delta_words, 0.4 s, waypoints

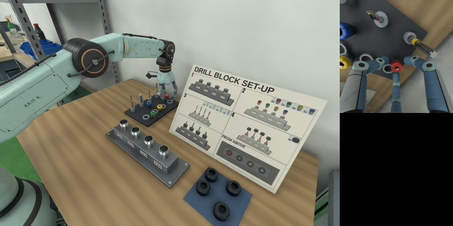R -13 439 755, 4 100 5, 63 -6 78, 40, tips 0 -28 147, 24 14 147, -24 14 147. Base. Camera 481, 1 59 80, 100 -1 0

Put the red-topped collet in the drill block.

R right 1 away 1 tipaway 0 close 10t500505499i495497499m505498499 B500500500
